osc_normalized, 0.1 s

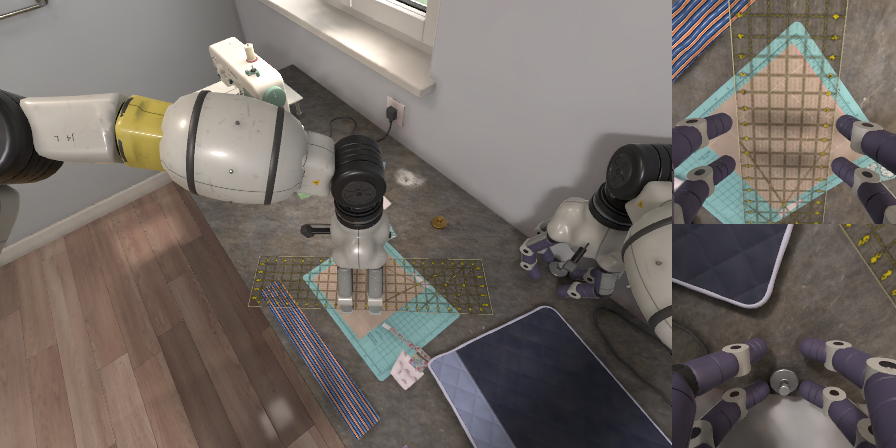R 957 -418 31, 6 -1 -100, 25 97 0, 38, tips 29 -32 235, 29 32 235, -29 32 235, -29 -32 235. L 729 -35 49, 0 -1 -100, 89 46 0, 126, tips 29 76 235, 29 -76 235, -29 -76 235, -29 76 235. Camera 410 -223 758, 47 36 -80, 51 -85 -8

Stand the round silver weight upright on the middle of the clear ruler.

[0.000, 0.000, 0.000, 0.000, 0.000, 0.000, 0.72, 0.000, 0.015, 0.000, 0.000, -0.019, 0.000, 0.000, -0.019, 0.000, 0.000, 0.019, 0.000, 0.000, 0.000, 0.000, 0.000, 0.000, 0.000, -0.25, 0.000, 0.000, 0.000, 0.000, 0.000, 0.000, 0.000, 0.000, 0.000, 0.000, 0.000, 0.000]
